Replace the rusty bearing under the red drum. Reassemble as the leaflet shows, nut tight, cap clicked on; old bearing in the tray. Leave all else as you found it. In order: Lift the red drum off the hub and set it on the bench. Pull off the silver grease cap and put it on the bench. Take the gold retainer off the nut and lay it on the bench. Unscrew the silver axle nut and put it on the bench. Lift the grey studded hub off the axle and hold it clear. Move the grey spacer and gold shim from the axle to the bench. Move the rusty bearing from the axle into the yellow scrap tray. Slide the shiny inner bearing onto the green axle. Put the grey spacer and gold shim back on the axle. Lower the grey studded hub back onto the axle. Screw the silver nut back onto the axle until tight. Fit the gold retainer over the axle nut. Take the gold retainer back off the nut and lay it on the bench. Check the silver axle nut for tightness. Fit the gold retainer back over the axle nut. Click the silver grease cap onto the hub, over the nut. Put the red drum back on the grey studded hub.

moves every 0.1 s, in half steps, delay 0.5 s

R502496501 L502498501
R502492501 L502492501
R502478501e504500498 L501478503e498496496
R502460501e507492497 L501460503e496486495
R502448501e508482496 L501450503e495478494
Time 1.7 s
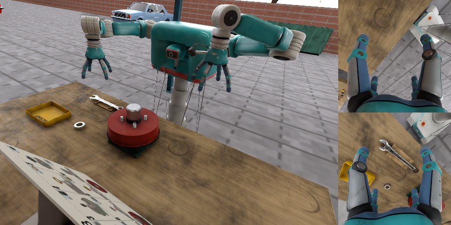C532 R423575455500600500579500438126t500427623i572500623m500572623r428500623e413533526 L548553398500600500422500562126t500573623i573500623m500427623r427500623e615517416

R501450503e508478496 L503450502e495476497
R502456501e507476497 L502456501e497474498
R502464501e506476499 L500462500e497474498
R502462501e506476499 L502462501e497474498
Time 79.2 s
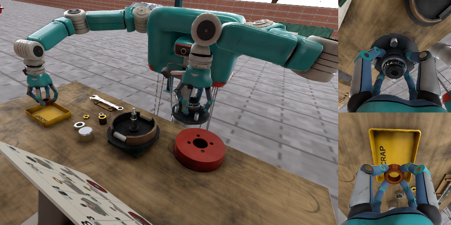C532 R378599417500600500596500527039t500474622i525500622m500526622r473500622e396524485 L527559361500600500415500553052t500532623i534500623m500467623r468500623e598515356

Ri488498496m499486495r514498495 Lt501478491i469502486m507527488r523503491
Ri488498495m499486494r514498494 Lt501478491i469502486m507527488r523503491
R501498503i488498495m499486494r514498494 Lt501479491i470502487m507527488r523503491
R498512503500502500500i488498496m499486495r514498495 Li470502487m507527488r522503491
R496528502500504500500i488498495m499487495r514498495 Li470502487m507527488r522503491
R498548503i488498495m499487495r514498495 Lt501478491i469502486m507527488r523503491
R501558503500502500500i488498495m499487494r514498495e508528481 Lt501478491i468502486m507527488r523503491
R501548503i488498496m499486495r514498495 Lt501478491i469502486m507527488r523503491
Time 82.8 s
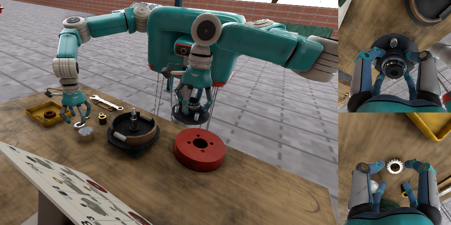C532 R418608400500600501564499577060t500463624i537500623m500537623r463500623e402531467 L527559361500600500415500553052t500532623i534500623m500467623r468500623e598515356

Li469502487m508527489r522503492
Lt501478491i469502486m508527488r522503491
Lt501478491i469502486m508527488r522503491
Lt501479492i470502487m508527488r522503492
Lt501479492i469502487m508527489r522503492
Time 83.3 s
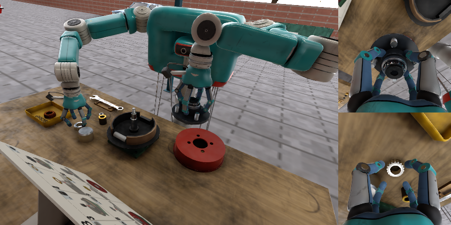C532 R418609400500600500563500577060t500463624i537500623m500537623r463500623e402532467 L527559361500600500415500553052t500532623i534500623m500467623r468500623e598515356

R499502504 Lt501479492i469502487m508527489r522503492
R500512507 Lt501479492i469502487m508527489r522503492
R502522508 Li470502487m508527488r521503491
R501524506 Lt501479492i470502488m508527489r521503492
R501518503t500509500i491500500m500492500r508500500 Lt501479492i470502487m508527489r521503492
R502508501t500513500i488500500m500488500r512500500 Lt501479492i469502487m508527489r521503492
Ri488500500m500488500r512500500 Lt501479492i469502487m508527489r521503492
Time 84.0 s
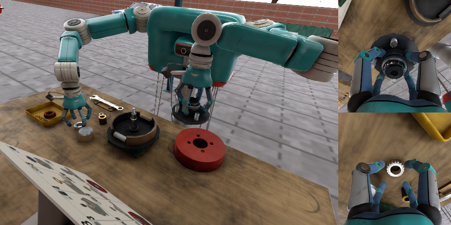C532 R418610400500600500564500577060t500463624i537500623m500537623r463500623e403533468 L527559361500600500415500553052t500532623i534500623m500467623r468500623e598515356

Rt500504500i494500500m500495500r505500500 Lt501479492i470502487m508527489r521503492
Rt500503499i498500499m500499500r501500500 Lt501479492i470502487m508527488r521503492
Rt500507497i491500496m500492497r507500497 Lt501479492i470502487m508527488r521503492
Rt500512495i485500494m500486494r513500495 Lt501479492i470502487m508527489r521503492
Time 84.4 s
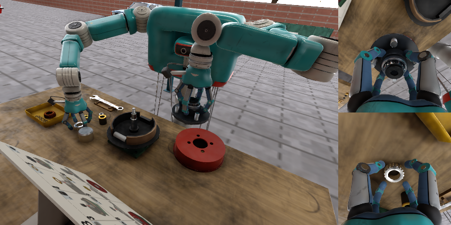C532 R418614400500600500564500577052t500468624i533500623m500533623r467500623e403535467 L527559361500600500415500553052t500532623i534500623m500467623r468500623e598515356

R501488503t500514494i482500492m500482492r517500493 Lt501479492i470502487m508527489r521503492
R501472503t500513495i482500493 Lt501479492i470502487m508527489r521503492
R504444501m500483493 Lt501479492i470502487m508527489r521503492
R510416500i483500494 Lt501479492i470502487m508527489r521503492
R521402498 Lt501479492i470502487m508527488r521503492
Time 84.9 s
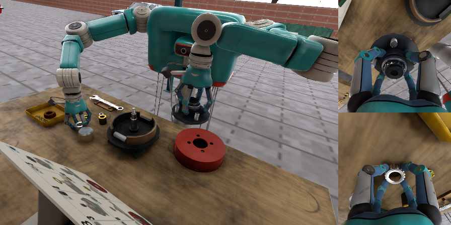C532 R418614400500600500564500577040t500474623i527500623m500527623r474500623e403535467 L527559361500600500415500553052t500532623i534500623m500467623r468500623e598515356

R542404492e496452488 Lt501479492i470502487m508527488r521503492
R561416486 Lt501479492i470502487m508527489r521503492
R577434483 Lt501479492i470502487m508527489r521503492
R590448482 Lt501479492i470502487m508527489r521503492
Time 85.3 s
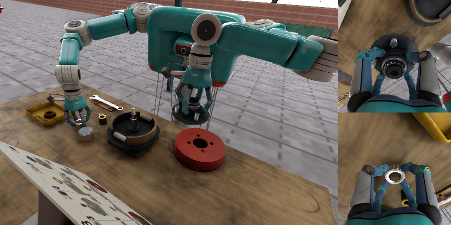C532 R419604400500600500564500577038t500475623i526500623m500527623r474500623e402530468 L527559361500600500415500553052t500532623i534500623m500467623r468500623e598515356

R596456481 Lt501479492i470502487m509527488r521503492
R597460480 Lt501479492i470502487m509527488r521503492
R597460480 Lt501479492i470502487m509527488r521503492
R597460480 Lt501479492i470502487m509527488r521503492
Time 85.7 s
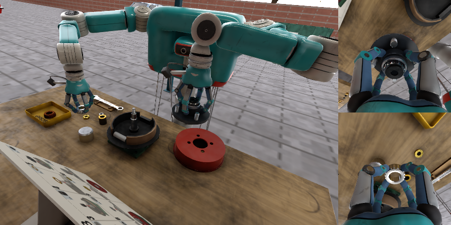C532 R431587397500600500563500577038t500475623i526500623m500527623r474500623e402522464 L527559361500600500415500553052t500532623i534500623m500467623r468500623e598515356

R599460481e548484438 Lt501479492i470502487m509527488r521503492
R597464480e551480440 Lt501479492i470502487m509527488r521503492
R594468480e558484441 Lt501479492i470502487m509527488r521503492
R578486486e552502453 Lt501479492i470502487m509527488r521503492
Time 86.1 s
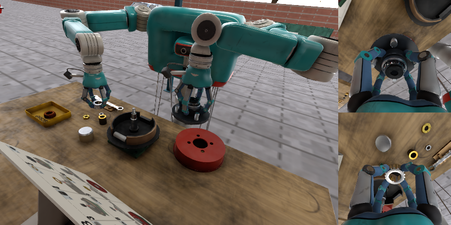C532 R451579393500600500563500577038t500475623i526500623m500527623r474500623e409520452 L527559361500600500415500553052t500532623i534500623m500467623r468500623e598515356

R549518493e533518474 Lt501479492i470502487m509527488r521503492
R523544499 Lt501479492i470502487m509527488r521503492
R506554502 Lt501479492i470502487m509527488r521503492
R503556502 Lt501479492i470502487m509527488r521503492
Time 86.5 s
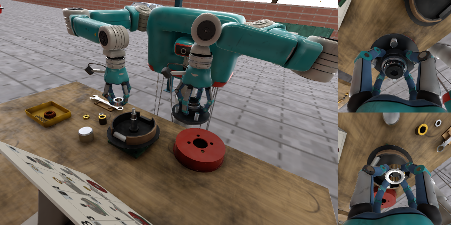C532 R470572388500600500563500577038t500475623i526500623m500527623r474500623e420517438 L527559361500600500415500553052t500532623i534500623m500467623r468500623e598515356

R501556503 Lt501479492i470502487m509527488r521503492
R501556503 Lt501479492i470502487m509527488r521503492
R499554504 Lt501479492i470502487m509527488r521503492
R499546504 Lt501479492i470502487m509527488r521503492
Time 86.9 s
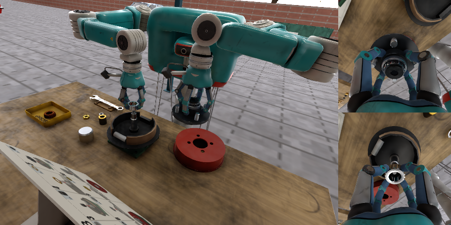C532 R479580386500600500563500577038t500475623i526500623m500527623r474500623e425522435 L527559361500600500415500553052t500532623i534500623m500467623r468500623e598515356

R501534503 Lt501479492i470502487m509527488r520503492
R499520504 Lt501479492i470502487m509527488r520503492
Lt501479492i470502487m509527488r520503492
Lt501479492i469502486m509527488r521503492
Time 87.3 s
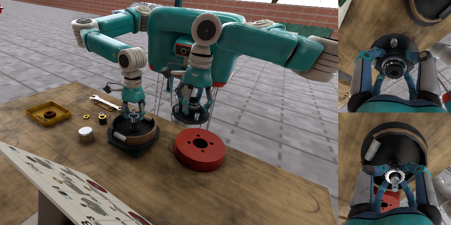C532 R479593386500600500564499577038t500475623i526500623m500527623r474500623e426529435 L527559361500600500415500553052t500532623i534500623m500467623r468500623e598515356

Lt501479492i469502486m509527488r521503492
Lt501479492i469502487m509527488r521503492
Rt500506498i491500497m500491497r508500497 Lt501479492i469502487m509527488r521503492
Rt500499500i499500500m500499500r501500500 Lt501479492i470502487m509527488r521503492
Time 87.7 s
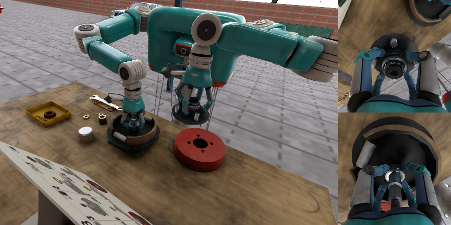C532 R479598386500600500563500577038t500475623i526500623m500527623r474500623e427533436 L527559361500600500415500553052t500532623i534500623m500467623r468500623e598515356

Rt500499500i501500500m500501500r499500500 Lt501479492i470502487m509527488r521503492
R501498503t500498500i502500500m500502500r498500500 Lt501479492i470502487m509527488r521503492
Ri502500500 Lt501479492i470502487m509527488r521503492
Lt501479492i470502487m509527488r521503492
R501486503t500492500i508500500m500507500r493500500 Lt501479492i470502487m509527488r521503492
R501468503t500491500i508500500m500509500r492500500 Lt501479492i470502487m509527488r521503492
R502440501m500506500 Lt501479492i470502487m509527488r521503492
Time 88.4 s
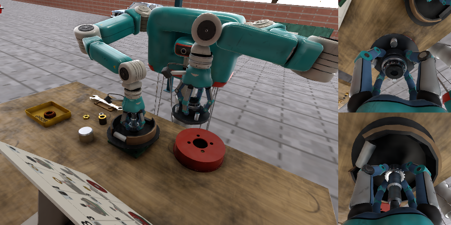C532 R479598386500600500564500577043t500473623i528500623m500529623r472500623e427532436 L527559361500600500415500553052t500532623i534500623m500467623r468500623e598515356

R503412502 Lt501479492i470502487m509527488r521503492
R489408512t500506500i494500500m500495500r505500500 Lt501479492i470502487m509527488r521503492
R462428527t500506500i495500500m500495500r505500500 Lt501479492i470502487m509527488r521503492
R438464544t500506500i494500500m500495500e444472546 Lt501479492i470502487m509527488r521503492
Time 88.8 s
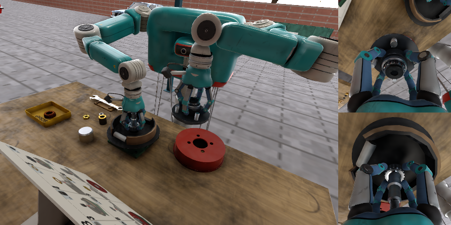C532 R479594386500600500564500577057t500465624i535500623m500535623r466500623e427531436 L527559361500600500415500553052t500532623i534500623m500467623r468500623e598515356

R421500555t500503499i497500499r503500499 Lt501479492i470502487m509527488r521503492
R411526562t500506498i492500498m500492498r514500497 Lt501479492i470502487m509527488r521503492
R399538569t500507497i490500496m500490497r531500495 Lt501479492i470502487m509527488r521503492
R408534563t500507498i490500497m500490497r519500496 Lt501479492i470502487m509527488r521503492
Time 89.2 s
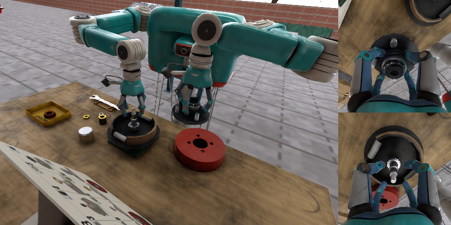C532 R474578389500600500563500577050t500469623i532500623m500533623r467500623e422522438 L527559361500600500415500553052t500532623i534500623m500467623r468500623e598515356

R416536558t500496502i505500502m500504502r499500502 Lt501479492i470502487m509527488r521503492
R427550552i508500503r494500503 Lt501479492i470502487m509527488r521503492
R443572541m500507502 Lt501479492i470502487m509527488r521503492
R465576527t500498500 Lt501479492i470502487m509527488r521503492
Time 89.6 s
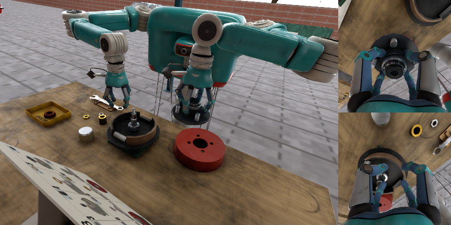C532 R457582400500600500564500577038t500474622i525500621m500526622r471500622e408522454 L527559361500600500415500553052t500532623i534500623m500467623r468500623e598515356

R486560513 Lt501479492i470502487m509527488r521503492
R499536504 Lt501479492i470502487m509527488r521503492
R501514503 Lt501479492i470502487m509527488r521503492
Lt501479492i470502487m509527488r521503492
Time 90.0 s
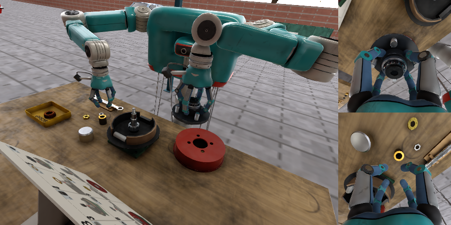C532 R440596411500600500563500577045t500471623i529500623m500529623r471500623e400525469 L527559361500600500415500553052t500532623i534500623m500467623r468500623e598515356

Lt501479492i470502487m509527488r521503492
Lt501479492i470502487m509527488r521503492
Lt501479492i470502487m509527488r521503492
Lt501479492i470502487m509527488r521503492
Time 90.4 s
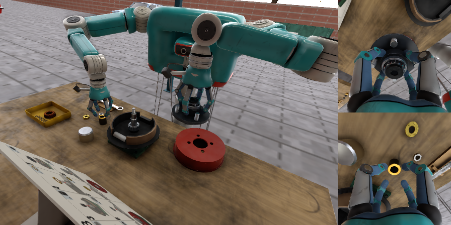C532 R439603412500600500563500577046t500471623i529500623m500530623r471500623e401530470 L527559361500600500415500553052t500532623i534500623m500467623r468500623e598515356

Lt501479492i470502487m509527488r521503492
Lt501479492i470502487m509527488r521503492
R501506503 Lt501479492i470502487m509527488r521503492
R501524503 Lt501479492i470502487m509527488r521503492
R503538502 Lt501479492i470502487m509527488r521503492
R503540502 Lt501479492i470502487m509527488r521503492
R501530503t500508500i492500500m500492500r509500500 Lt501479492i470502487m509527488r521503492
R501514503t500512500i488500500m500488500r512500500 Lt501479492i470503487m509527488r521503492
Rt500505500i496500500m500495500r504500500 Lt501479492i470503487m509527488r521503492
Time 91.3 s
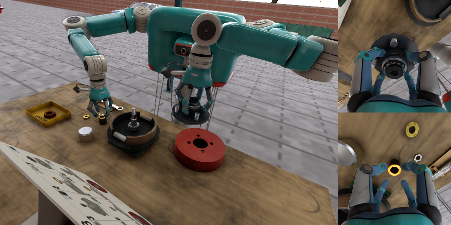C532 R439605412500600500564500577046t500471623i529500623m500530623r471500623e401531470 L527559361500600500415500553052t500532623i534500623m500467623r468500623e598515356

Rt500504498i493500497m500493497r507500497 Lt501479492i470503487m509527488r521503492
R501496503t500506497i489500495m500490495r510500495 Lt501479492i470503487m509527488r521503492
Rt500508496i486500494m500488494r513500494 Lt501479492i470503487m509527488r521503492
Ri488500495 Lt501479492i470503487m509527488r521503492
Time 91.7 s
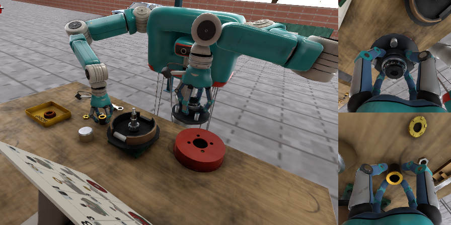C532 R439613412500600500564500577034t500477623i524500623m500524623r477500624e402535470 L527559361500600500415500553052t500532623i534500623m500467623r468500623e598515356

Rm500490496 Lt501479492i470503487m509527488r521503492
Rt500505498i491500496m500492497r509500496 Lt501479492i470503487m509527488r521503492
Rm500493497 Lt501479492i470503487m509527488r521503492
R501494503 Lt501479492i470503487m509527488r521503492
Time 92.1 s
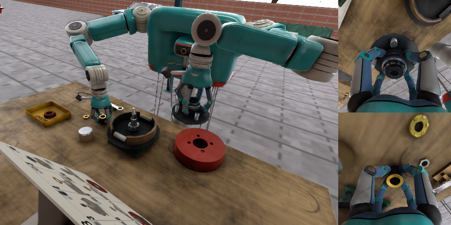C532 R439613412500600500564500577028t500479622i521500622m500521622r480500622e402535470 L527559361500600500415500553052t500532623i534500623m500467623r468500623e598515356

Lt501479492i470503487m509527488r521503492
Lt501479492i470503487m509527488r521503492
R502496501 Lt501479492i470503487m509527488r521503492
R502494501 Lt501479492i470503487m509527488r521503492
R501480503 Lt501479492i470503487m509527488r521503492
R502460501 Lt501479492i470503487m509527488r521503492
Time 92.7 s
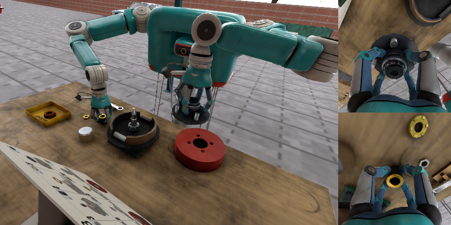C532 R439613412500600500564500577028t500480622i521500622m500521622r480500622e402535470 L527559361500600500415500553052t500532623i534500623m500467623r468500623e598515356

R507432497 Lt501479492i470503487m509527488r521503492
R515408493 Lt501479492i470503487m509527488r521503492
R527402485t500507497i489499495m500490496r511499495e501448474 Lt501479492i470503487m509527488r521503492
R544408475t500508496i487499494m500488495r513499494e511460459 Lt501479492i470503487m509527488r521503492
R561422465i486499494r514499494e523472443 Lt501479492i470503487m509527488r521503492
R570434459t500508496i486499494r514499494 Lt501479492i470503487m509527488r521503492
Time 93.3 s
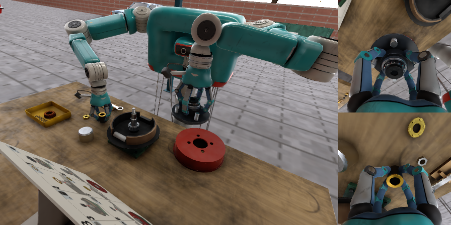C532 R440605411500600500563500577028t500480622i521500622m500521622r480500622e401531470 L527559361500600500415500553052t500532623i534500623m500467623r468500623e598515356

R575444455i486499494m500488495r513499494 Lt501479492i470503487m509527488r521503492
R580446451i486499494r513499494 Lt501479492i470503487m509527488r521503492
R580448451 Lt501479492i470503487m509527488r521503492
R579452453 Lt501479492i470503487m509527488r521503492
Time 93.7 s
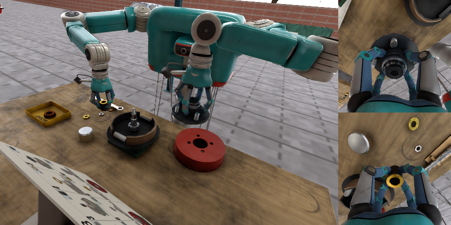C532 R447588407500600500563500577027t500480622i521500622m500521622r480500622e403522462 L527559361500600500415500553052t500532623i534500623m500467623r468500623e598515356

R575464455 Lt501479492i470503487m509527488r521503492
R566480461 Lt501479492i470503487m509527488r521503492
R542512478 Lt501479492i470503487m509527488r521503492
R517542493i486499494r513499494 Lt501479492i470503487m509527488r521503492
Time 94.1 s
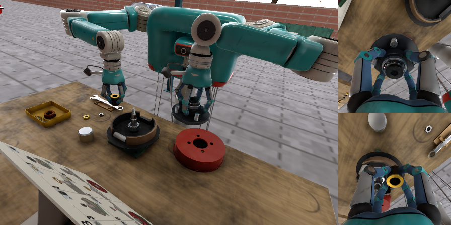C532 R463576396500600500563500577027t500480622i521500622m500521622r480500622e413519446 L527559361500600500415500553052t500532623i534500623m500467623r468500623e598515356

R503556502i486499494r513499494 Lt501479492i470503487m509527488r521503492
R501556503i486499494r513499494 Lt501479492i470503487m509527488r521503492
R501554503i486499494r513499494 Lt501479492i470503487m509527488r521503492
R501552503i486499494r514499494 Lt501479492i470503487m509527488r521503492
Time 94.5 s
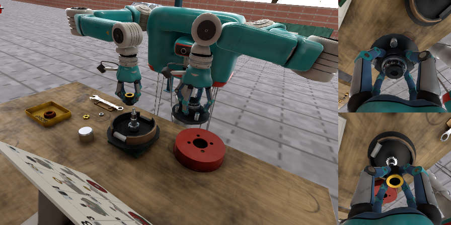C532 R479572386500600500563500577027t500480622i521500622m500521622r480500622e424518435 L527559361500600500415500553052t500532623i534500623m500467623r468500623e598515356

R501540506i486499494r514499494 Lt501479492i470503487m509527488r521503492
R499526504i486499494r514499494 Lt501479492i470503487m509527488r521503492
R501512503i487498494r514499493 Lt501479492i470503487m509527488r521503492
Ri487498494r514498493 Lt501479492i470503487m509527488r521503492
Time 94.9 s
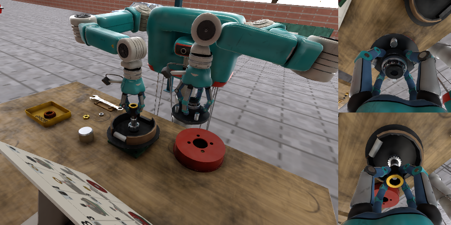C532 R479583386500600500563499577027t500480622i521500622m500521622r480500622e426525435 L527559361500600500415500553052t500532623i534500623m500467623r468500623e598515356

Ri487498494r514498493 Lt501479492i470503487m509527488r521503492
Ri487498494r514498494 Lt501479492i470503487m509527488r521503492
R499496504t500506498i490499496m500491497r510499496 Lt501479492i470503487m509527488r521503492
Rt500502499i496500499m500497499r504500499 Lt501479492i470503487m509527488r521503492
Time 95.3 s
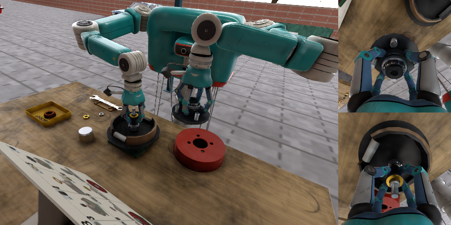C532 R479592386500600500564499577027t500480622i520500622m500521622r480500622e426529436 L527559361500600500415500553052t500532623i534500623m500467623r468500623e598515356

Rt500499500i501500500m500501500r499500500 Lt501479492i470503487m509527488r521503492
Rt500498500i502500500m500502500r498500500 Lt501479492i470503487m509527488r521503492
Rt500498500i502500500 Lt501479492i470503487m509527488r521503492
Lt501479492i470503487m509527488r521503491
R502494501t500497500i503500500m500503500r498500500 Lt501479492i470503487m509527488r521503491
R502478501t500495500i506500500m500505500r494500499 Lt501479492i470503487m509527488r521503492
R501456503t500495500r494500500e495470497 L499488504t501479492i469503487m509527488r521503492
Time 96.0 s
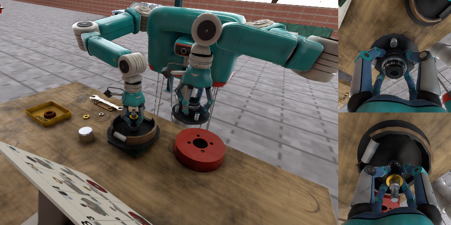C532 R479592386500600500563500577031t500478622i522500622m500523622r478500623e426529436 L527559361500600500415500553052t500532623i534500623m500467623r468500623e598515356

R495426507499498502500t500496501i504500501m500504501 L492488509t501478492i469503486m509527488r522503492
R486414517500496500500t500502501i497500501m500498501r503500501 L478488514t501478492i469503487m509527488r522503492
R460446540500490500500r503500501 L456490525t501479492i469503487m509527488r521503492
R432490563500486500500t500500501i499500500m500499500r501500500 L436490536i470503488m509527488r521503492
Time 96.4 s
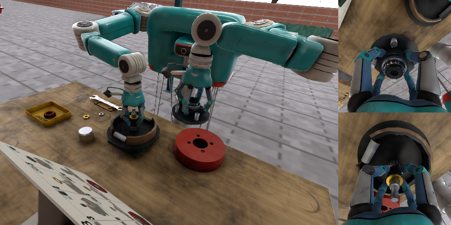C532 R479589386500600500563500577039t500474622i526500622m500526622r474500622e426529436 L527559361500600500415500553052t500532623i534500623m500467623r468500623e598515356

R419516575501484498500t500504499i493500498m500493498r507500498 L418488545t501480493i472503489m509527489r521503492
R418526577501482498500t500502500i499500500m500498500r503500500 L410488549t501480493i471503488m509526489r521503492
R420526573500482500500t500504498i494500498m500495498r505500498 L410490549t501481493i471503488m509526489r520503492
R420526573502482501500t500500501i502500501m500501501r499500501 L411490550t501480492i472503488m509525489r520503492
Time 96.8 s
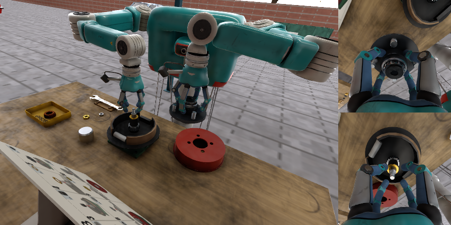C532 R473576391500600499559501581038t500474623i525500623m500526623r472500624e421520439 L520559365500600501415500553052t500532623i533500623m500467623r468500623e593515356

R420526573500482500500t500499501 L410490549t501480492i472503488m509525489r520503492
R423528573500484500500t500499501 L411492550t501480492i472503488m509525489r520503492
R428540569500484500500i501500500 L422504543t501480492i471503487m509525489r520503492
R436556560500486500500m500501500 L436520536t501480492i471503488m509525489r520503492
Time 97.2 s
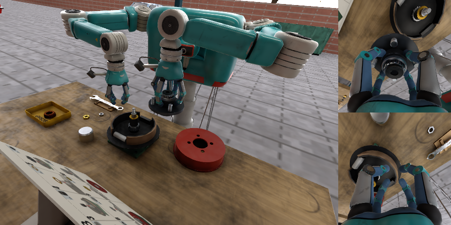C532 R457582405500600500550500587033t500477623i523500623m500523622r477500623e406521457 L503559373501600501415500553052t500533623i534500623m500467623r468500623e573515360

R451576546500490500500 L462540523t501480492i470503487m509525489r520503492
R468586532499492502500 L486552510499500502500t501479492i471503488m509525489r520503492
R486574517 L502556501t501480492i471503487m509525489r520503492
R497550505 L503552502t501480492i471503487m509525489r520503492
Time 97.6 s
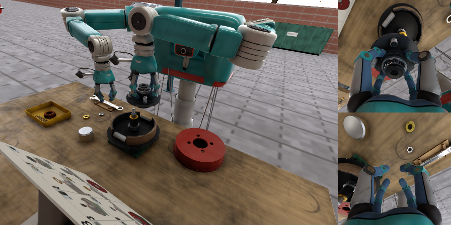C532 R438591422500600500537500593034t500476623i524500623m500524623r476500623e397520477 L483561384501600501415500553052t500532623i534500623m500467623r468500623e554514368

R501524503500500500500 L502542504t501480492i471503488m509525489r520503492
L501530503t501479492i470503487m509525489r520503492
L502520501t501479492i470503487m509526489r520503492
L502514504t501479492i470503487m509526489r520503492
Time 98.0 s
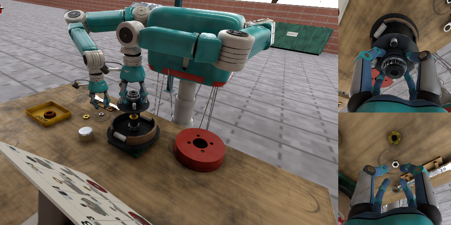C532 R432608427500600500533500595035t500476623i524500623m500524623r476500623e396527485 L479575386500600500415500553052t500532623i534500623m500467623r468500623e550520372

L502504504t501480492i471503487m509525489r520503492
Lt501480492i471503488m509525489r520503492
Lt501480492i471503487m509525489r520503492
Lt501479492i470503487m509525489r520503492
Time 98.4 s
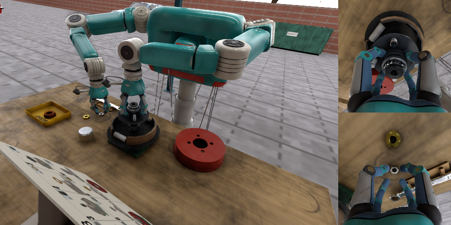C532 R432610427500600500533500595035t500476623i524500623m500524623r476500623e397529485 L479583386500600500415500553052t500532623i534500623m500467623r468500623e550525373

Lt501479492i470503487m509526489r520503492
Lt501479492i470503487m509526489r520503492
Lt501480492i471503487m509525489r520503492
Lt501480492i471503487m509525489r520503492
R501498503 Lt501480492i471503487m509525489r520503492
R502508504500498500500e502500494 L503492502t501479492i470503487m509525489r520503492
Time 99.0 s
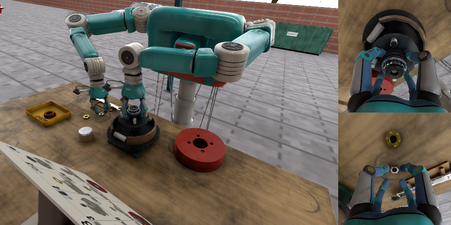C532 R432610427500600500533500595035t500476623i524500623m500524623r476500623e397529485 L479585386500600500415500553052t500532623i534500623m500467623r468500623e550526373

R502518504500496500500 L503498502t501479492i470503487m509526489r520503492
R502520501500494500500 L502500501t501479492i470503487m509526489r520503492
R503518502t500505500i496500500m500496500r505500500 L502500501t501480492i471503487m509526489r520503492
R503512502t500512500i488500500m500488500r512500500 Lt501480492i471503487m509525489r520503492
Rt500504498i495500498m500495498r506500498 L502492504t501480492i471503487m509525489r520503492
Rt500503500i498500500m500497500r503500500 Lt501479492i470503487m509525489r520503492
Rt500501500i498500500m500498500r502500500 Lt501479492i470503487m509526489r520503492
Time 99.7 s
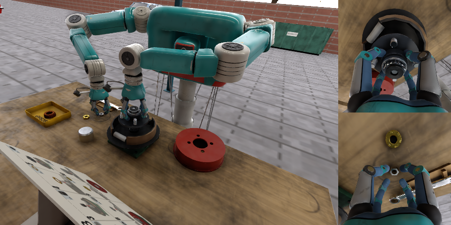C532 R432613427500600500530500595035t500476623i524500623m500524623r476500623e397530484 L479586386500600500415500553052t500532623i533500623m500467623r468500623e550527373

Rt500506499i493500498m500492498r508500498 Lt501479492i470503487m509526489r520503492
Rt500503500i498500500m500497500r503500500 Lt501480492i471503487m509526489r520503492
Rt500502499i498500499m500498499r503500499 Lt501480492i471503487m509525489r520503492
Rt500506497i492500497m500492496r509500496 Lt501480492i471503487m509525489r520503492
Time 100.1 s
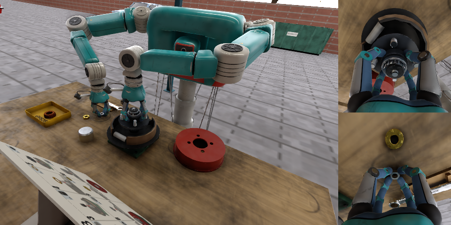C532 R432615427500600500530500595021t500483623i517500622m500517622r483500623e397531483 L479587386500600500415500553052t500532623i533500623m500467623r468500623e550527373

Rt500510495i486500493m500485492r515500492 Lt501479492i470503487m509525489r520503492
Rt500511494i485500492m500484491r516500491 Li470503487m509526489r520503492
Rm500485492 Lt501479492i470503487m509526489r520503492
L503488502t501480492i471503487m509525489r520503492
